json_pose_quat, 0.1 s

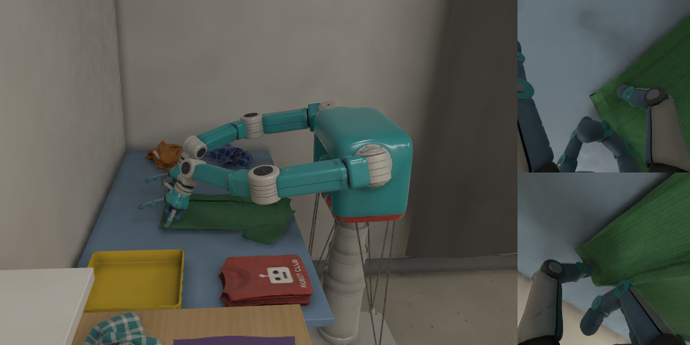R 683 -124 25, 46 2 -89, -4 100 0, 38, tips 0 -24 120, -17 0 79, 0 27 123, -98 0 106. L 674 86 23, 45 3 -89, 4 -100 -1, 46, tips 0 30 123, 99 0 106, 0 -29 123, 17 0 79. Base. Camera 502 1478 786, -9 -92 -38, -100 8 4
{"right": {"position": [0.683, -0.124, 0.025], "rotation": [0.237, -0.020, 0.971, 0.007], "gripper": 0.038, "thumb": [0.000, -0.024, 0.120], "index": [-0.017, 0.000, 0.079], "middle": [0.000, 0.027, 0.123], "ring": [-0.098, 0.000, 0.106]}, "left": {"position": [0.674, 0.086, 0.023], "rotation": [0.009, -0.973, -0.019, -0.231], "gripper": 0.046, "thumb": [0.000, 0.030, 0.123], "index": [0.099, 0.000, 0.106], "middle": [0.000, -0.029, 0.123], "ring": [0.017, 0.000, 0.079]}, "base": [0.000, 0.000, 0.000]}

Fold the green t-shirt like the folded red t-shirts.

{"right": {"gripper": 0.043, "thumb": [0.000, -0.028, 0.123], "index": [-0.017, 0.000, 0.080], "middle": [0.000, 0.028, 0.124]}, "left": {"position": [0.675, 0.087, 0.023], "index": [0.098, 0.000, 0.106], "middle": [0.000, -0.030, 0.123], "ring": [0.017, 0.000, 0.080]}}
